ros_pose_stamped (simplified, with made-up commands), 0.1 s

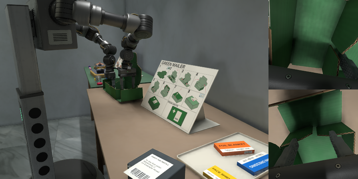R 449 -157 864, 0 1 -100, -99 17 0, 68. L 472 124 803, -1 -6 -100, -18 -98 6, 110. Base. Camera -248 -1273 1200, 54 80 -26, 83 -56 -2
right_pose: {position: {x: 0.4485, y: -0.1573, z: 0.8638}, orientation: {x: -0.645, y: 0.764, z: 0.001, w: 0.004}}
right_gripper: {position: 0.0683}
left_pose: {position: {x: 0.4721, y: 0.1238, z: 0.8033}, orientation: {x: 0.995, y: -0.090, z: -0.001, w: 0.031}}
left_gripper: {position: 0.1100}
base: {forward: 0.0000, left: 0.0000, turn_left: 0.000}

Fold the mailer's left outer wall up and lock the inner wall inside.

right_pose: {position: {x: 0.4475, y: -0.1585, z: 0.8531}, orientation: {x: -0.645, y: 0.764, z: 0.004, w: -0.001}}
right_gripper: {position: 0.0690}
left_pose: {position: {x: 0.4720, y: 0.1178, z: 0.7942}, orientation: {x: 0.996, y: -0.085, z: -0.003, w: 0.023}}
